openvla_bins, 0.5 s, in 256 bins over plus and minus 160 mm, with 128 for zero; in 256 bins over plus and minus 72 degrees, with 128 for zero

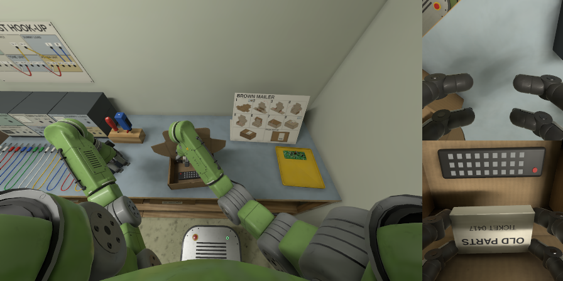R -107 87 744, -1 47 89, -99 8 -6, 73, tips 18 -44 146, 18 44 146, -18 44 146, -18 -44 147. L -409 102 661, 13 49 86, -77 -49 40, 34, tips 18 25 131, 18 -25 131, -18 -25 130, -18 25 130. Base. Camera 777, 0 -58 -81

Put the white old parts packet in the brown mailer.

127 161 174 128 128 128 117 128 128 128 128 128 128 128 128 128 128 128 128 128 128 128 128 128 128 70 128 128 128 128 128 128 128 128 128 128 128 128 128 128 128
